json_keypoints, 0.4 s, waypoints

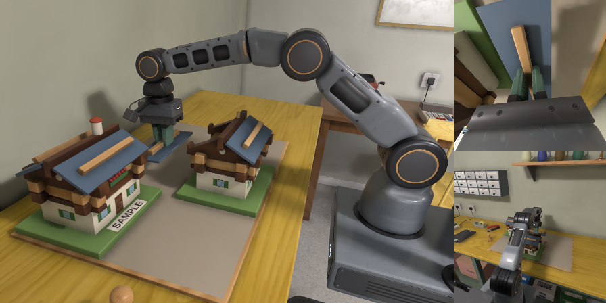R 628 47 949, -9 0 -100, 100 1 -9, 11. Base. Camera 254 710 1289, 26 -86 -44, -95 -32 6
{"arm": {"points": [638.3, 47.6, 1068.6, 611.8, 47.3, 950.5, 643.2, 47.5, 947.7]}, "base": [0.0, 0.0, 0.000]}

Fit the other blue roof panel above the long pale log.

{"arm": {"points": [589.8, 47.1, 1148.0, 537.2, 47.3, 1039.6, 556.4, 47.4, 1032.3]}}
